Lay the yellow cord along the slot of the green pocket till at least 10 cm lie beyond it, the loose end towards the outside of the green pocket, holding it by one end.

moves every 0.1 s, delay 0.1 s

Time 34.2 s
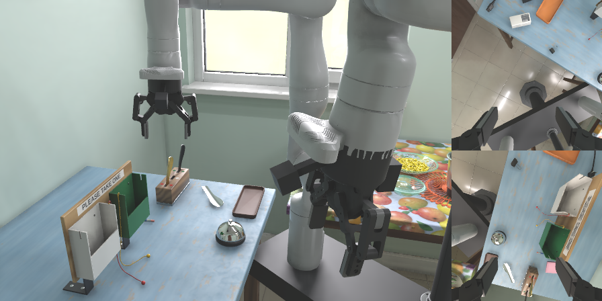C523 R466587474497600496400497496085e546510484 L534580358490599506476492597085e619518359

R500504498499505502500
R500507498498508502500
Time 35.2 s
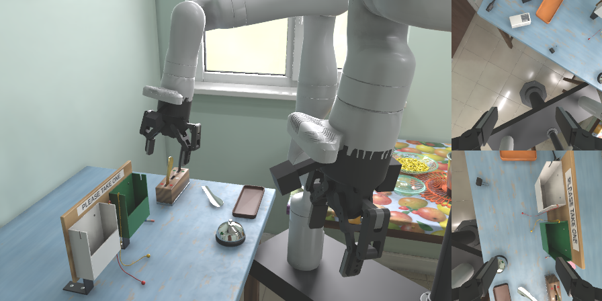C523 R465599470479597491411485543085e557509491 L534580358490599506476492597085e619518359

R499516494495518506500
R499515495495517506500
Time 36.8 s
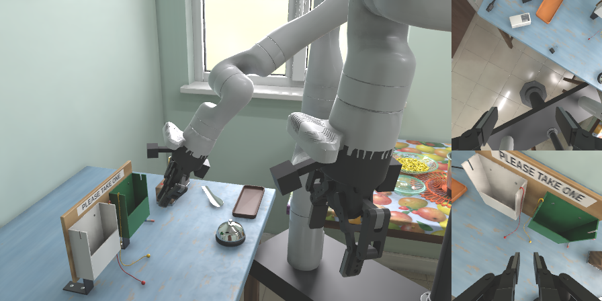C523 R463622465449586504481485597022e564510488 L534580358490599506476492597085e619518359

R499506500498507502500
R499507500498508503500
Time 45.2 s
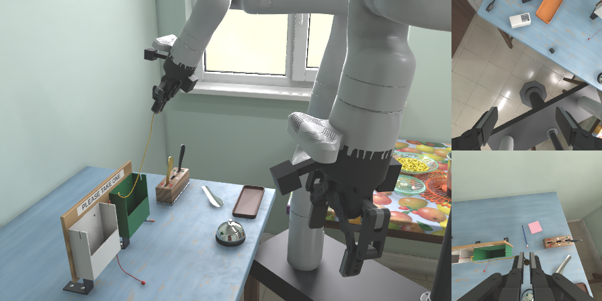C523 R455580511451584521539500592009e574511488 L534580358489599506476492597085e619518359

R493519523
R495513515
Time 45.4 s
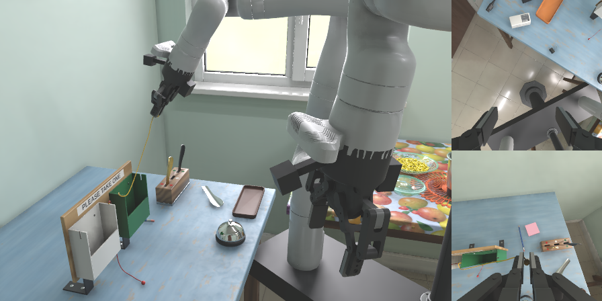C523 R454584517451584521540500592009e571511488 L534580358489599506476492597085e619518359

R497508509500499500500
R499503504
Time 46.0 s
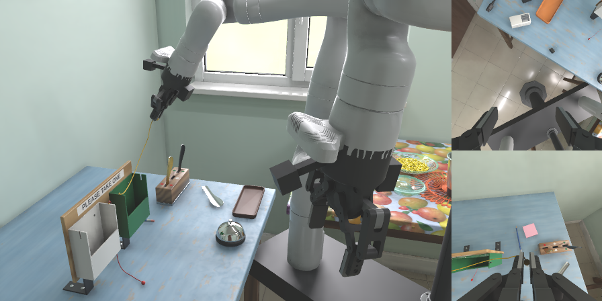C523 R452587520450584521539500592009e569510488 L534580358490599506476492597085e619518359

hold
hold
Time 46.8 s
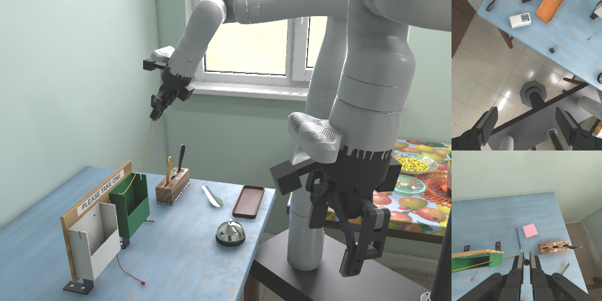C523 R452587520450584521539500592009e569510488 L534580358490599506476492597085e619518359

hold
hold
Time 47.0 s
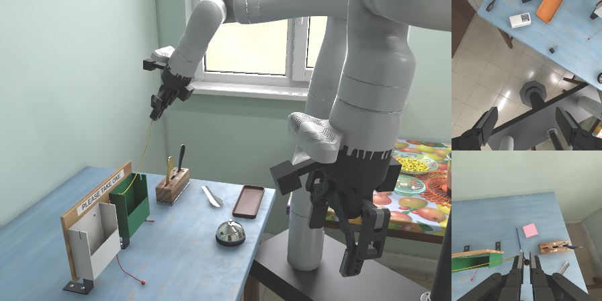C523 R452587520450584521539500592009e569510488 L534580358490599506476492597085e619518359

hold
hold
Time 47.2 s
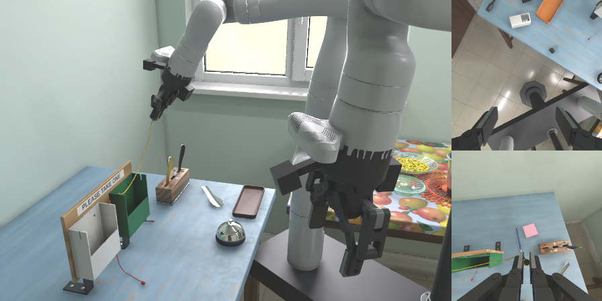C523 R452587520450584521539500592009e569510488 L534580358490599506476492597085e619518359

hold
hold
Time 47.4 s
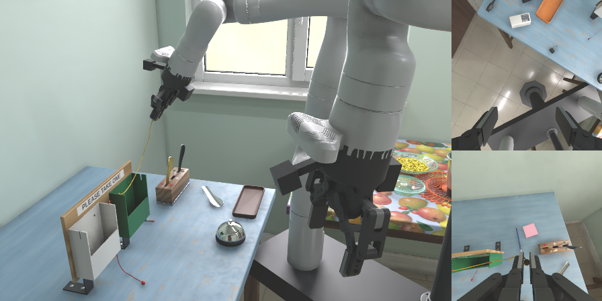C523 R452587520450584521539500592009e569510488 L534580358490599506476492597085e619518359

R501504502
R502508504
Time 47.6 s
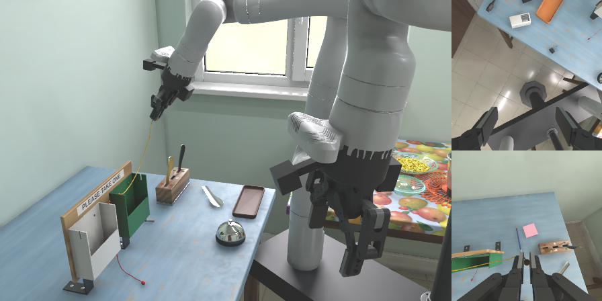C523 R452587520450584521539500592009e569510488 L534580358490599506476492597085e619518359

R503516507
R504523510
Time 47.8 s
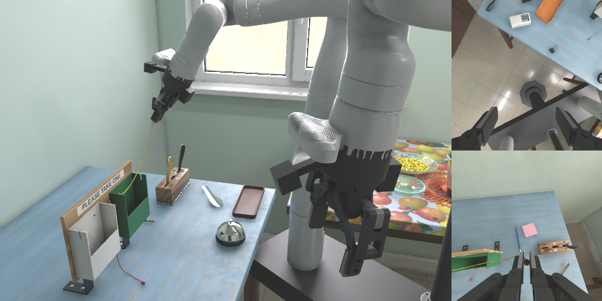C523 R453590521450584521539500592009e568510488 L534580358490599506476492597085e619518359

R505528511
R505528510
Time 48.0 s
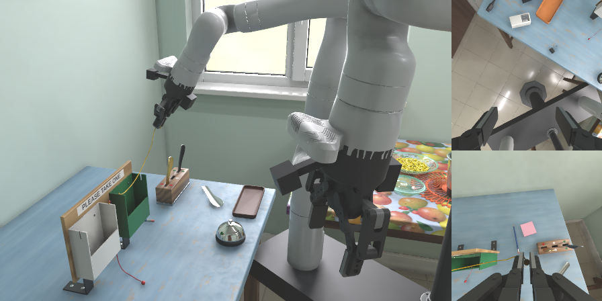C523 R454596524451584521539500592009e568510488 L534580358490599506476492597085e619518359

R504526508
R503525505
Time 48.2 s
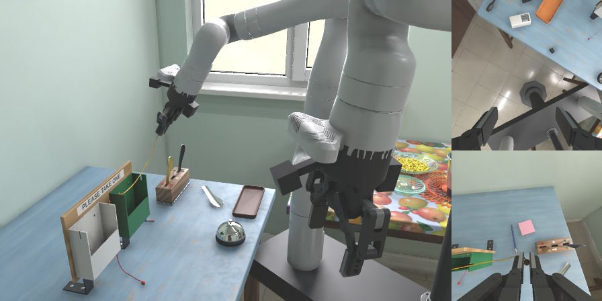C523 R455602526451584521539500592009e566510488 L534580358490599506476492597085e619518359

R502523504
R501524503
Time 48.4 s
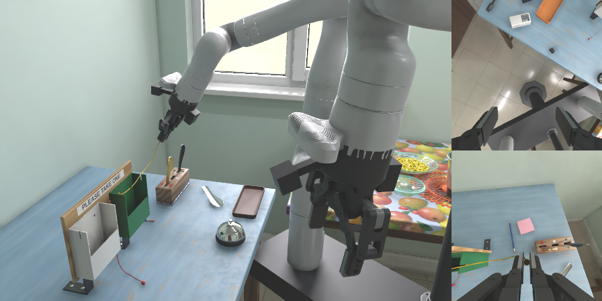C523 R455607527450584521539500592009e565510488 L534580358489599506476492597085e619518359

R500523501
R500524500
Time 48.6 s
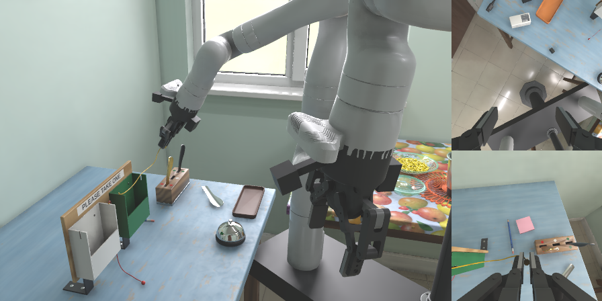C523 R455612527451584521539500592009e562510488 L534580358489599506476492597085e619518359

R500525498500499500500
R500527495500498500500
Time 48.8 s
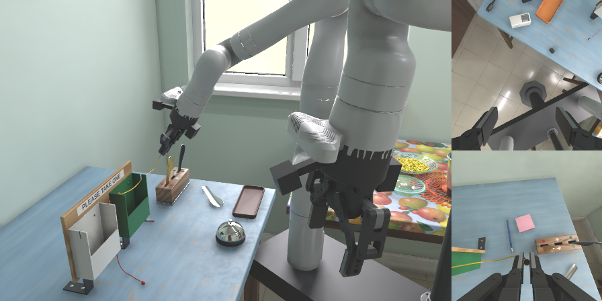C523 R455618527450584521539500592009e559509488 L534580358489599506476492597085e619518359

R499531490500496500500
R498536486500494499500
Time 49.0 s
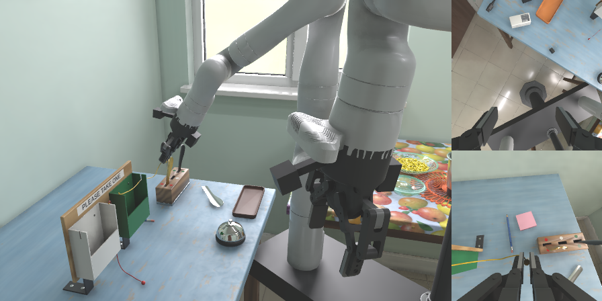C523 R455624526450584520537500593009e555509489 L534580358489599506476492597085e619518359

R498538481499494499500
R498536478499494499500
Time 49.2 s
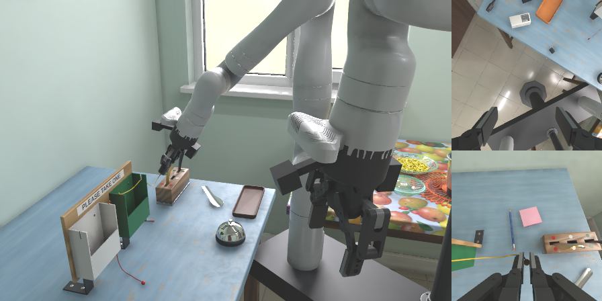C523 R454633523450585517533500595009e549509489 L534580358489599506476492597085e619518359

R498531477500495499500
R497527476500495499500
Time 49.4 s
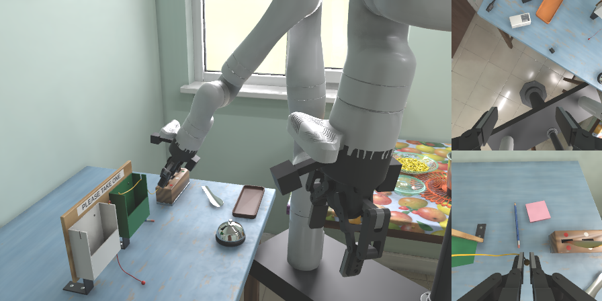C523 R454638519450585515530500596009e542510490 L534580358489599506476492597085e619518359

R496523473499495499500
R496521474499496499500
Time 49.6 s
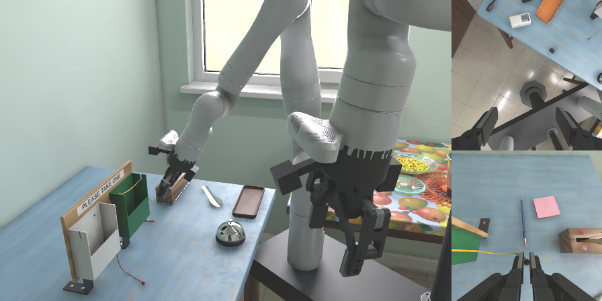C523 R453646512451586513525499597009e536511491 L534580358489599506476492597085e619518359

R495518475500496499500
R496516477500497499500
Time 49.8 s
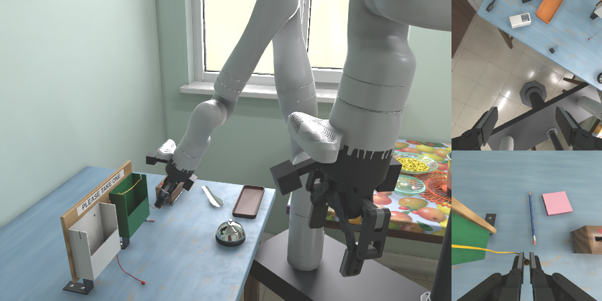C523 R453649508451586512523500597009e530512491 L534580358489599506476492597085e619518359

R498511483499498500500
R499506489499498500500
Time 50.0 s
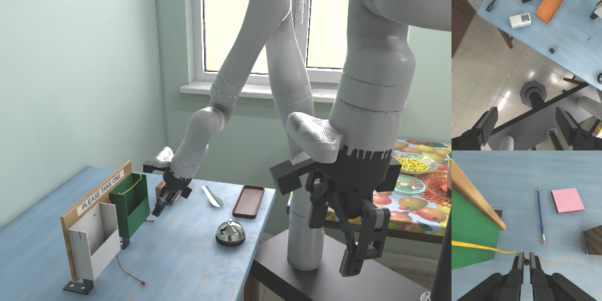C523 R451654502452587510520500598009e525513489 L534580358490599506476492597085e619518359

R499502495
hold
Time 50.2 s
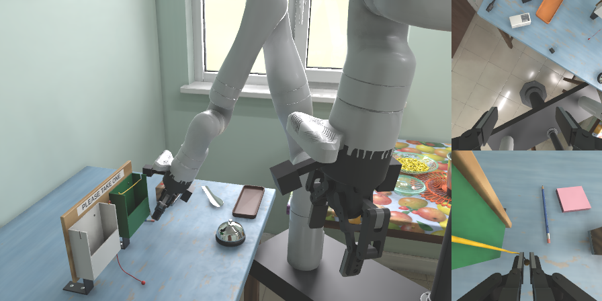C523 R451655500451587509519500598009e523514490 L534580358489599506476492597085e619518359

hold
hold
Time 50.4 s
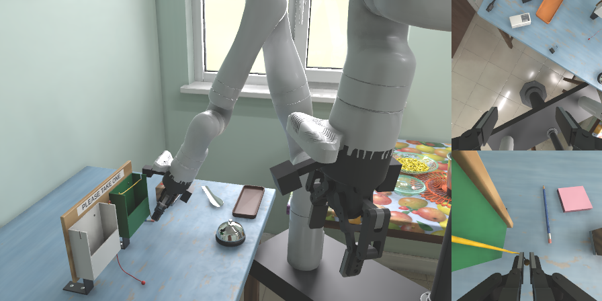C523 R451655500451587509519500598009e523514490 L534580358490599506476492597085e619518359

R500500500500500500517
hold
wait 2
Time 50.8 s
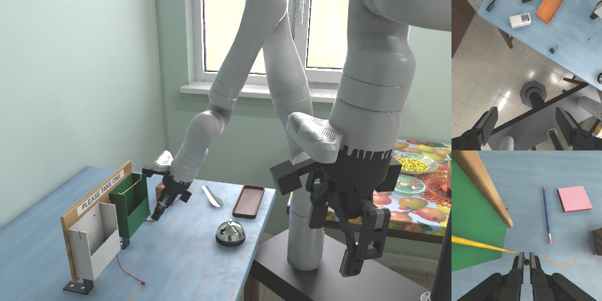C523 R451655500451587509519500598009e523514490 L534580358490599506476492597085e619518359

hold
hold
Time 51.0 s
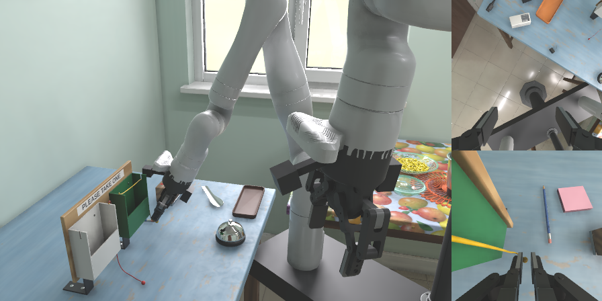C523 R451655500451587509519500598019e523514490 L534580358490599506476492597085e619518359

hold
hold
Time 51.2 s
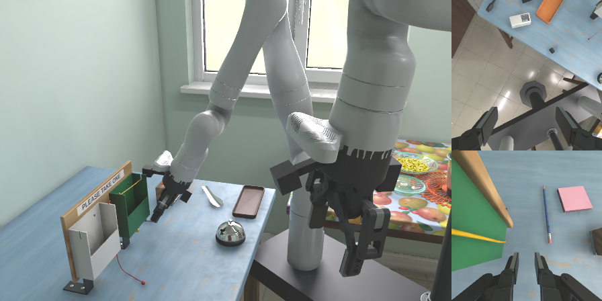C523 R451655500451587509519500598026e523514490 L534580358490599506476492597085e619518359

R501498500
R504496500
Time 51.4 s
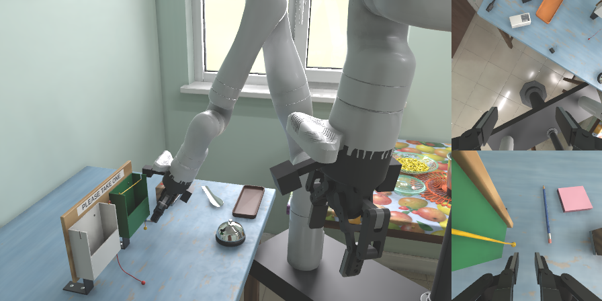C523 R451655500451587509519500598026e523514490 L534580358490599506476492597085e619518359

R509492500500498500500
R515487500501497500500
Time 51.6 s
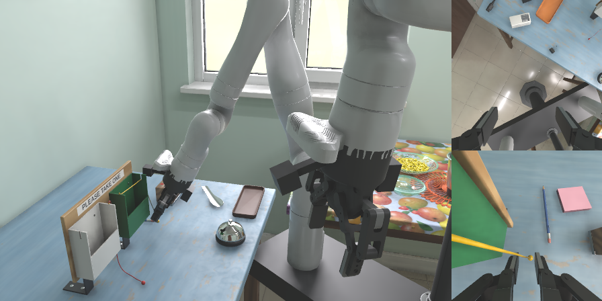C523 R452654500451587509519500598026e525513489 L534580358490599506476492597085e619518359

R519480501501497501500
R522474500500496501500
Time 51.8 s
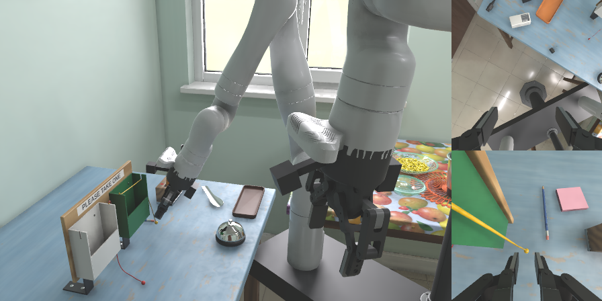C523 R455651500451587509517500599026e530512489 L534580358490599506476492597085e619518359

R522467502500496500500
R521461501500496500500
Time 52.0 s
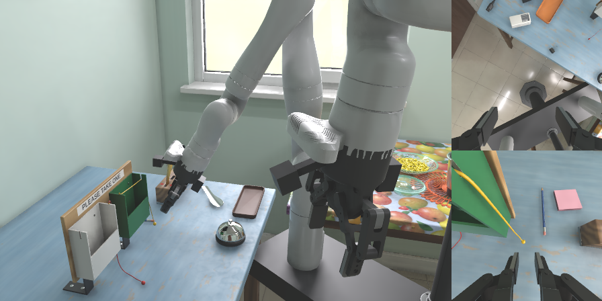C523 R460646500450586507514500599026e542510489 L534580358490599506476492597085e619518359

R517457503500496500500e564502494
R512455504500496500500e555505491
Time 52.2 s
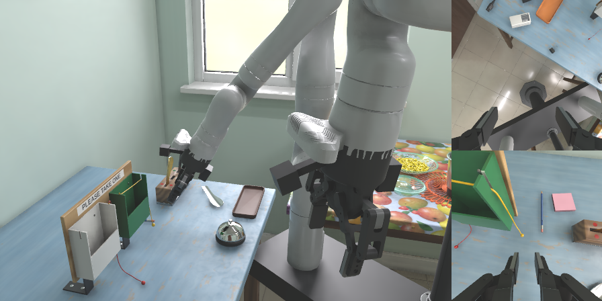C523 R465637500449586506511500599026e557509489 L534580358490599506476492597085e619518359

R507455503500496500500
R505456503500497500500
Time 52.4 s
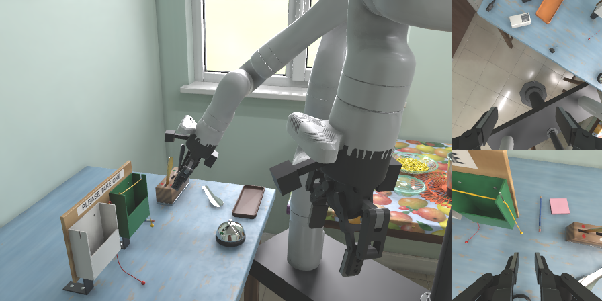C523 R468627501449586504507500600026e570510486 L534580358490599506476492597085e619518359

R503459503500497500500
R501466503
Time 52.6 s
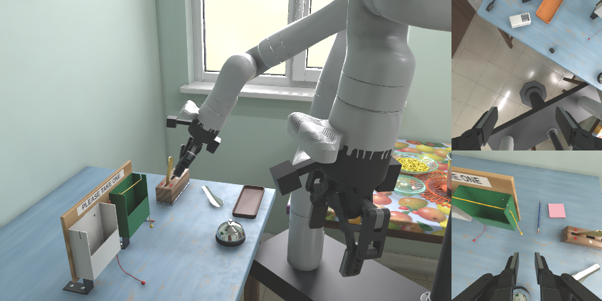C523 R469618501448585503505500600026e578512485 L534580358490599506476492597085e619518359

R500475502499498499500
R500483502
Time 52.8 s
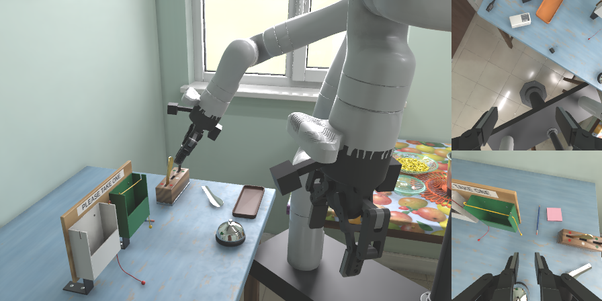C523 R470610502448585502503500600026e583513484 L534580358490599506476492597085e619518359

R499490501500499500500
R499496500
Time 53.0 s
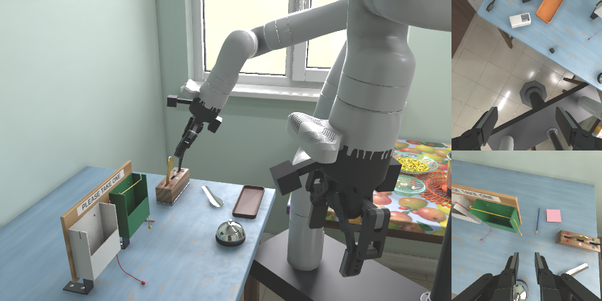C523 R470606502448586501502500600026e584514484 L534580358490599506476492597085e619518359

hold
hold
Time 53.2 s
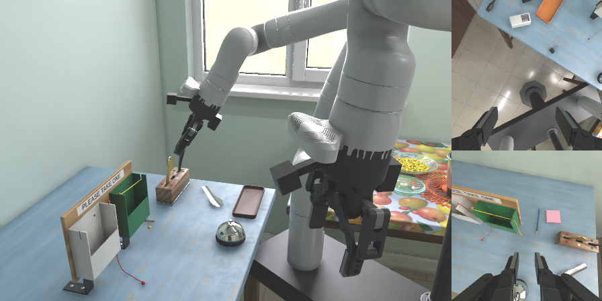C523 R470605502448586501502500600026e584514484 L534580358490599506476492597085e619518359

hold
hold
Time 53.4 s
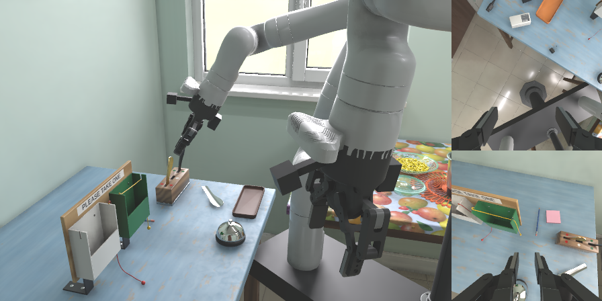C523 R470605502448586501502500600026e584514484 L534580358490599506476492597085e619518359

hold
hold
